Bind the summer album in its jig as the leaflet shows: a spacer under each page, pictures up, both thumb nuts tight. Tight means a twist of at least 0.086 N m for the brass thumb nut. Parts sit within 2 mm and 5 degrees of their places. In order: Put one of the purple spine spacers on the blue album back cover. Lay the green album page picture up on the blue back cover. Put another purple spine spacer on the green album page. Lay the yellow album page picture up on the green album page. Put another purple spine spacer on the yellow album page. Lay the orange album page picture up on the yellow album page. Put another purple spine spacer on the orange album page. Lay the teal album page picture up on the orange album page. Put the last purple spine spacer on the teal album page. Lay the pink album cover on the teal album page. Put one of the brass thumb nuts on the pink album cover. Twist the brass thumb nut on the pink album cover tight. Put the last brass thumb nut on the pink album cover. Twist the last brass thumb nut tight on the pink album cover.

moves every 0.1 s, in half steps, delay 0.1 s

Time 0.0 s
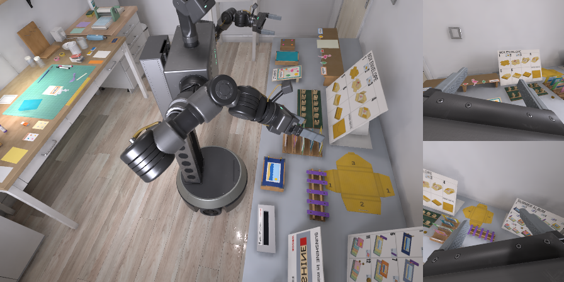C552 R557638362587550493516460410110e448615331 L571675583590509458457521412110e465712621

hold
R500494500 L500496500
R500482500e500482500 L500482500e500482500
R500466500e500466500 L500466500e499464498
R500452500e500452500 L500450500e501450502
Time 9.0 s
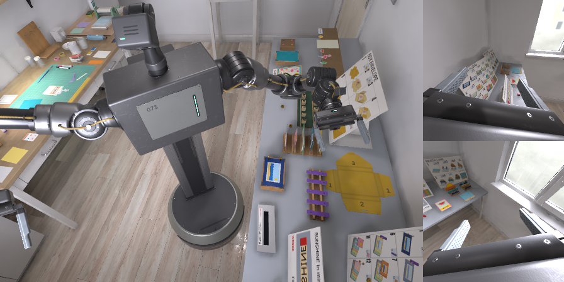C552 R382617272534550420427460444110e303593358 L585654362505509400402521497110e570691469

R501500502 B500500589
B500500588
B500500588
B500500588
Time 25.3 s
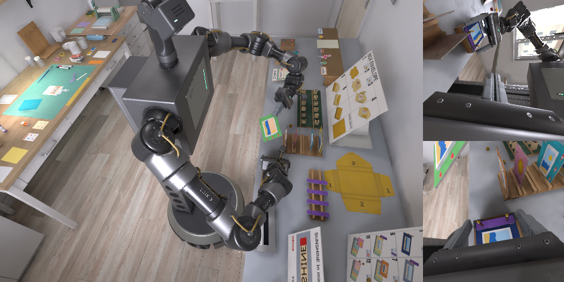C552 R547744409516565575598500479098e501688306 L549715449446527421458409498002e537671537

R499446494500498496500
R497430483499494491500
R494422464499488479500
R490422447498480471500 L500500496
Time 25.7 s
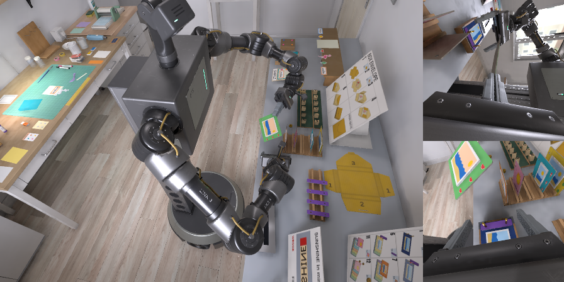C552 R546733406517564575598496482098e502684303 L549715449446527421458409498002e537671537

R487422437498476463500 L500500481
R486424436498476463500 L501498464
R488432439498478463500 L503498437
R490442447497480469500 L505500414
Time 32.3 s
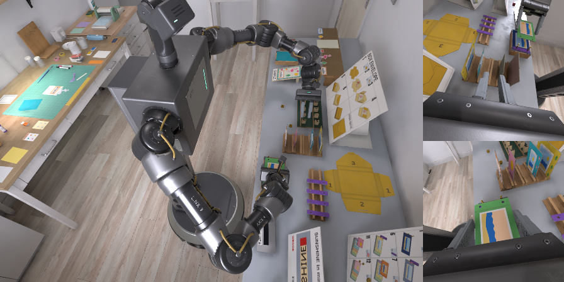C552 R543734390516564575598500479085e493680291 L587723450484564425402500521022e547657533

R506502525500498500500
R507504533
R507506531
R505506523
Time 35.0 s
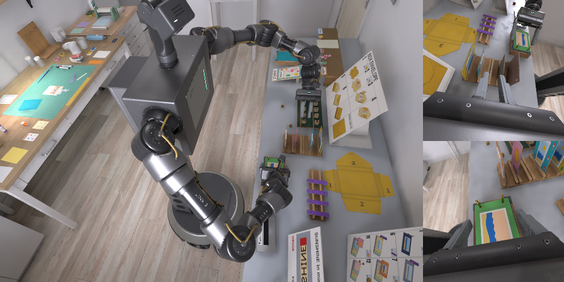C552 R544744398514565575598500481098e496686298 L587723450484565426402500521022e547657533

R525430487
R557452474
R584488461503500501500
R602512452 L500502500
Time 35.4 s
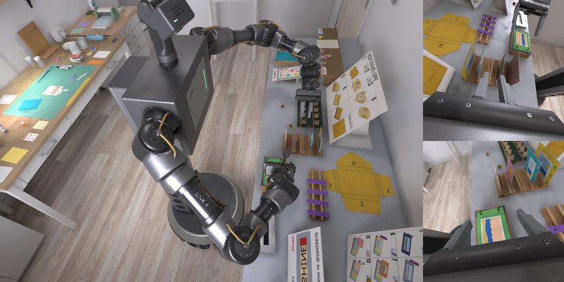C552 R550732395515565575598500481098e500679296 L587723450484565426402500521022e547657533

R604518451
R602518452500502500500
R602518452
R597518455
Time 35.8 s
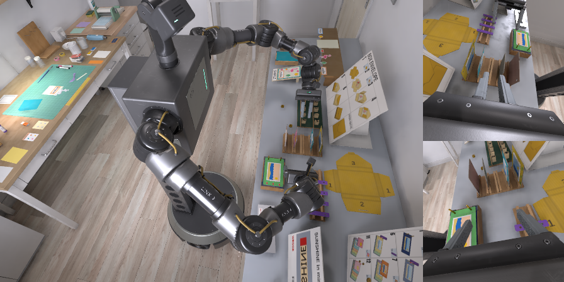C552 R571735385514564576598501481098e509674302 L587723450484565426402500521022e547657533

R588520459
R560526472499502498500
R533528484
R508522495
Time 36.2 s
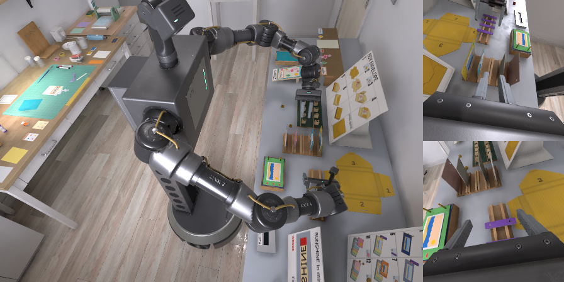C552 R588739378515563576598501480098e520669315 L587723450484565426402500521022e547657533

R502508496
R499502498
hold
hold
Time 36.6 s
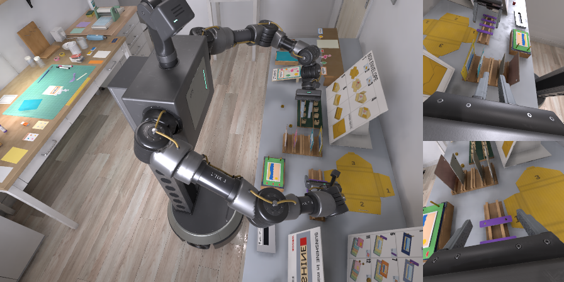C552 R589742377515564576598500480098e521669318 L587723450484565426402500521022e547657533

hold
R500508504 L513500494
R500518512 L529502489
R502528515 L554506480498500501500
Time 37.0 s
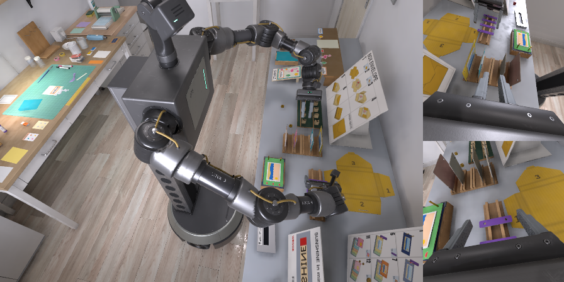C552 R589743378516564575598500480098e521670318 L589723450484565426402500521022e547657533

R503532512498502501500 L573512473
R501528509 L581518468
R499522503 L573526466
R502510499 L545536470
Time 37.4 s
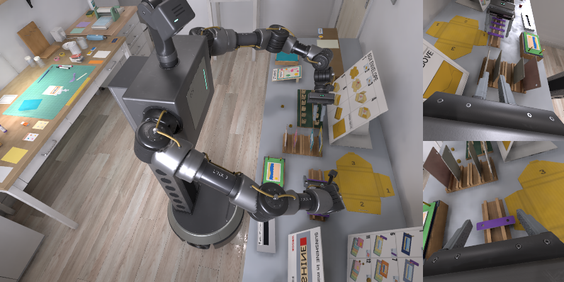C552 R590749380516564575598500479098e522672323 L603726445483564425402499521022e556656517

L517542475
L500538481
L495526484499498498500
L494512487
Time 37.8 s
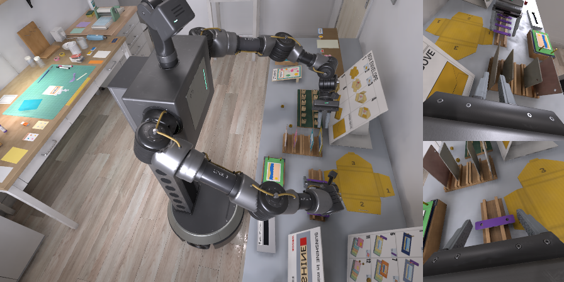C552 R590749380516564575598500479098e522673324 L607733440483564425402500521022e560658503

L499504494
hold
L500500500
hold
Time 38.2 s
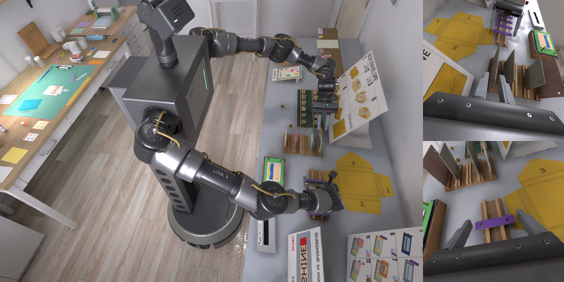C552 R590749380516564575598500479098e522673324 L606734438484564425402500521022e559660503

R498500501500500500483 L500500500500500500478
hold
hold
hold
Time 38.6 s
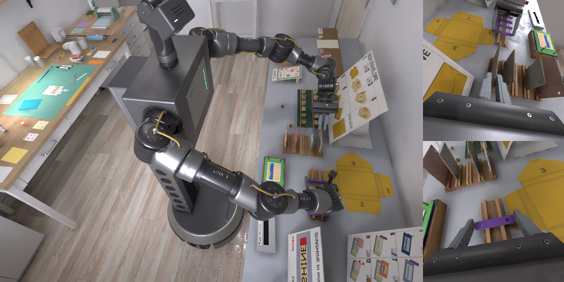C552 R590749380516564575598500479086e522673324 L607734438484564425402500521003e559660503

hold
R500500500500500500495
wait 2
R500486500 L500484500
R500468500 L500464500
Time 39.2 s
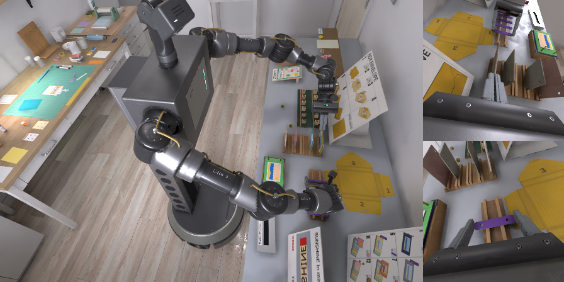C552 R590749380516564575598500479085e522673324 L606734438484564425402500521002e559660503

R500440500 L498436501
R492424503 L497414502
R468426513 L494398501500500504500
R442440527 L482398502502498511500
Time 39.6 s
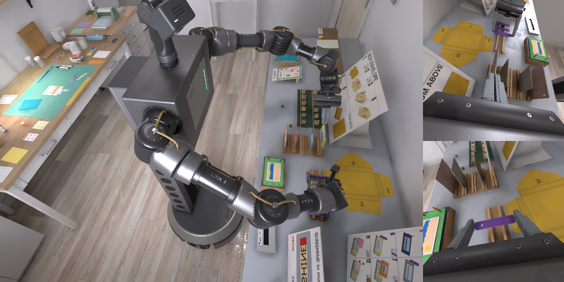C552 R589737380516565575598500479085e520669317 L606721439485564425402500520002e559654509

R417468538 L448430504502496529500
R406490542502498499500 L415470508504492547500
R401504546 L397500513504488559500
R404508546e452542473 L394512515505488561500
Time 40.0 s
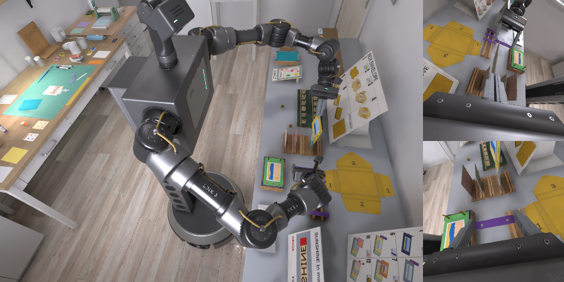C552 R572732388516565575598499479085e511672304 L595709440474561425404477515002e558649517

R404508546e455540481 L391518514503488562500
R403508545e460536485 L390516513504488563500
R416504539500498500500e468528490 L393514510503488562500
R431506534 L394514512505488561500
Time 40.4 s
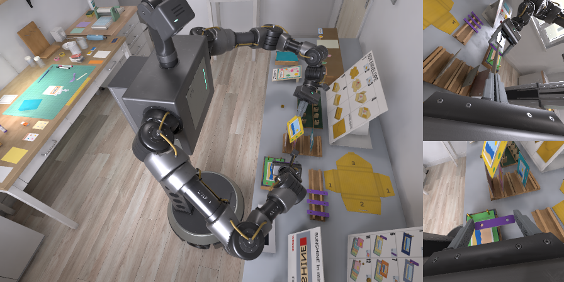C552 R553733396516564575598499479085e502679299 L573712442457548424421439506002e551658526

R458506527 L400514511504488559500
R478508518 L410512511504490554500
R492506510 L433508509502492541500
R498502504 L454506505501494528500
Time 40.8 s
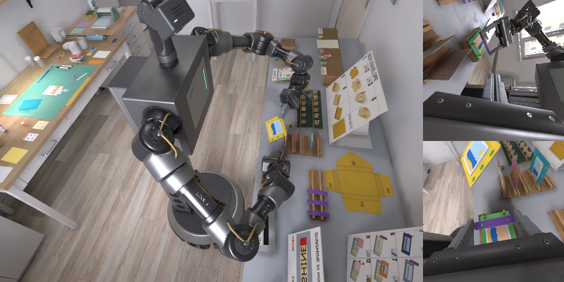C552 R545734401516565575598499480085e498683299 L554714444447532421450413499002e542669533

L477504500501498513500
L493502500500500504500
L500500500
L500500500
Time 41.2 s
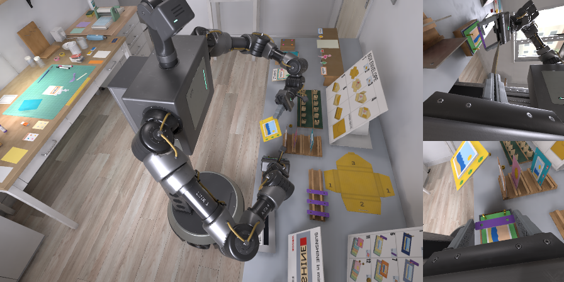C552 R545735401516564575598499480085e498684299 L550715444446527420458409497002e538672536

hold
hold
R503500512
R506502525
R508504535501500502500
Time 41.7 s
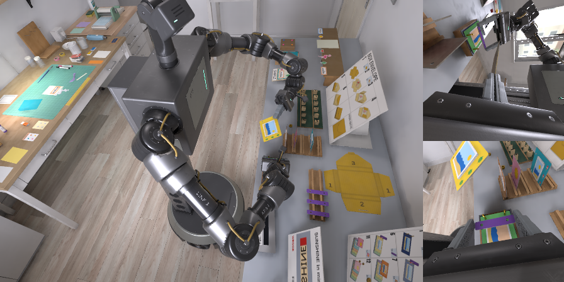C552 R545735402516564575598499480085e499684300 L550715444446527420458409497002e538672536

R509506532
R506504525500502500500
R503504512
R499506503
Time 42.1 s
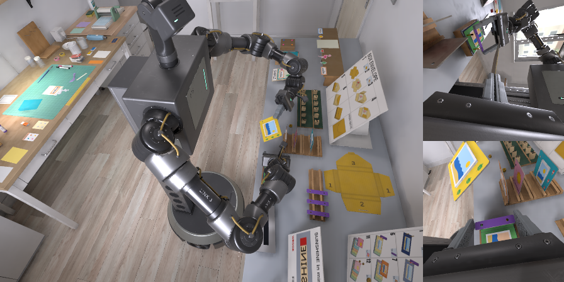C552 R547735408515564575598500480085e502685305 L550715445446527420458409497002e538672536

R500510500
R500512500
R500512500
R500518500
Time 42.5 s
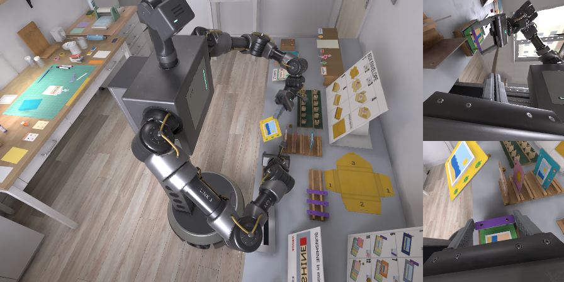C552 R547737409516564575598500479085e502686305 L550715444446527420458409497002e538672536

R499522498
R499526498
R500524500
R500516500
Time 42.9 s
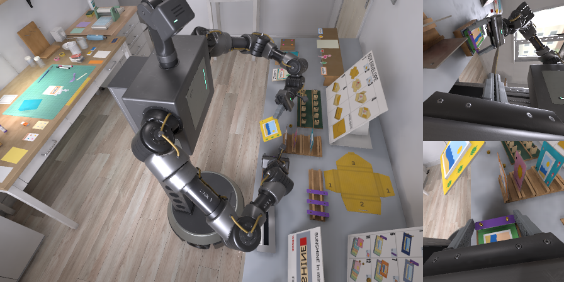C552 R547741409516564575598500479085e501688306 L550715444446527420458409497002e538672536

R500506500500500500514
R500500500500500500513
hold
hold
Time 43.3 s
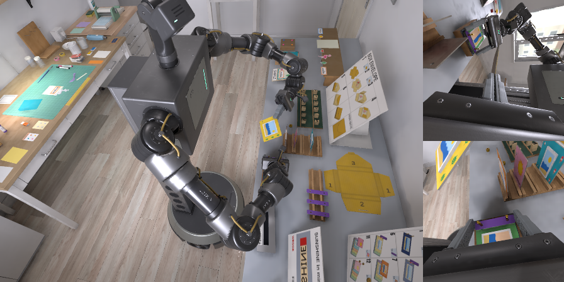C552 R547743409516564575598500479089e500689307 L550715444446527420458409497002e538672536

hold
hold
R498482501
R498460497499498498500
R497432483499494491500
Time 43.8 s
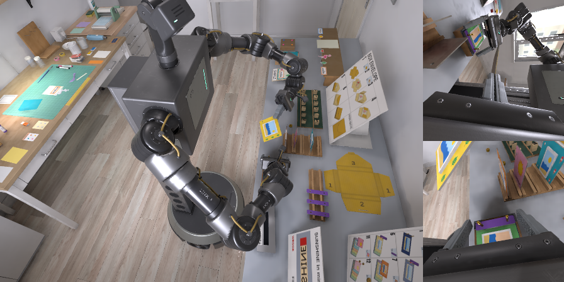C552 R547742409516564575598500479098e500689306 L550715444446527420458409497002e538672536

R495414465500488481500 L499500498
R489408445499482468500 L500498486
R486410429496476460500 L500498467
R484414422497474457500 L502500440
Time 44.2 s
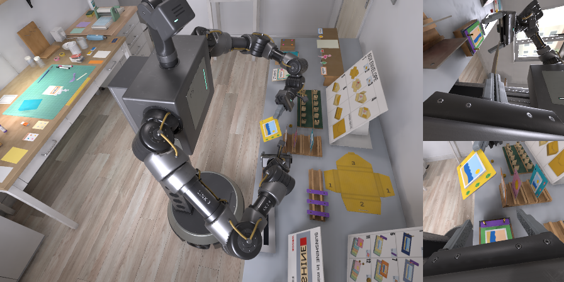C552 R546727403518563576598488487098e500681298 L550715444446527420458409498002e538672535

R485422427498474459500 L504500420
R488452446498480471500 L506500404
R494480468498488482500 L506498397
R499498487499494491500 L506500393
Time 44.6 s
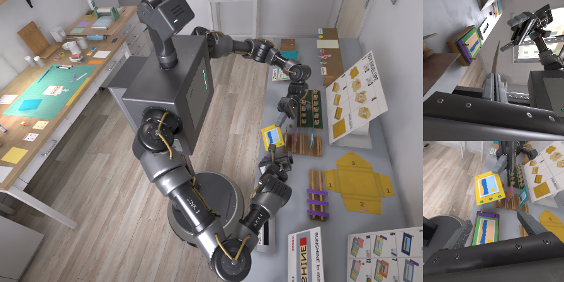C552 R543712389522559578592461503098e492671284 L551715429446527421458409498002e542676526

R500500496 L508500396
L505500400500498500500
L505498410
L502500432
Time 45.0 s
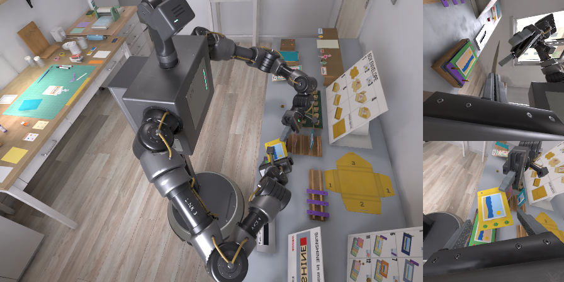C552 R543712387523558578590458506098e490670283 L552715408446527420458409498002e548680509

L500500455
L501500478
hold
hold
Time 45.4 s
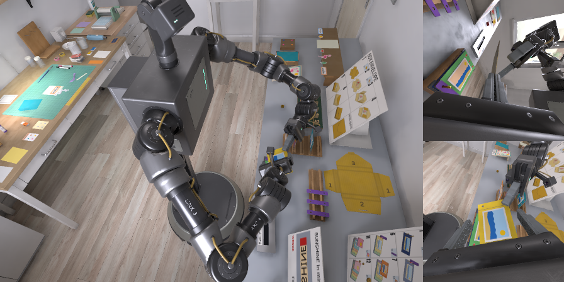C552 R543712387523558578590458505098e490670283 L553715397446527420458409497002e550681501

hold
hold
R505512511 L500500500
R508522521
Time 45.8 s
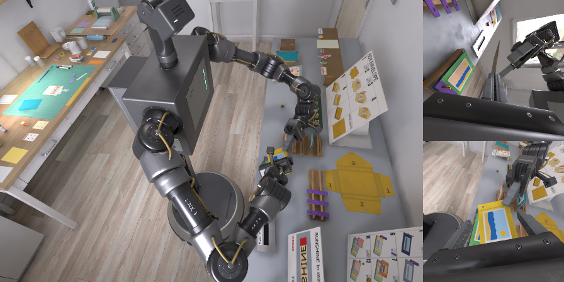C552 R543712387523558578590458505098e490670283 L553715397446527420458409497002e550681501

R511528521501500502500
R511526514
R509518506
R503506501
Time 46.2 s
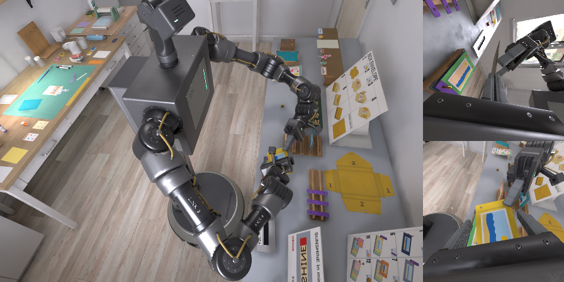C552 R545717391522558578591458505098e492674286 L553715397446527420458409497002e550681501

hold
R498498501502500499483
hold
R500500500500500500500
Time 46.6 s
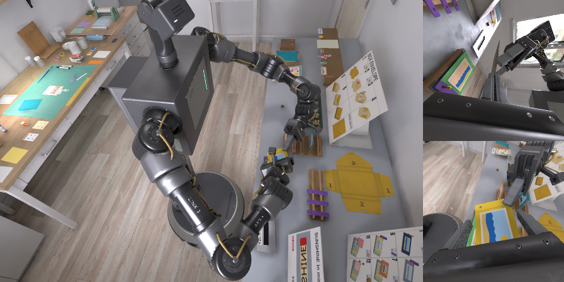C552 R545717391522558579591458505098e492674286 L553715397446527420458409497002e550681501

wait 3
R499500498500500500495
hold
hold
L501500502500500500520
hold
